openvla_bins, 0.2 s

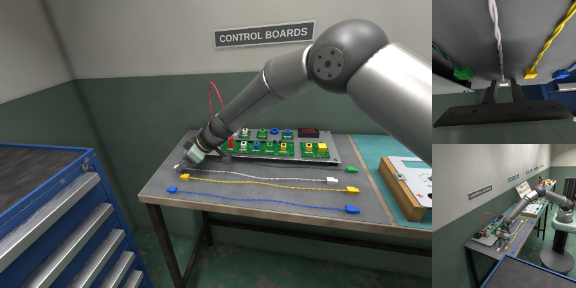R -117 73 751, -63 58 52, -23 50 -83, 29. Base. Camera 438, -10 -86 -49

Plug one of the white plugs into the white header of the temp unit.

128 128 128 128 129 126 0 128 128 128
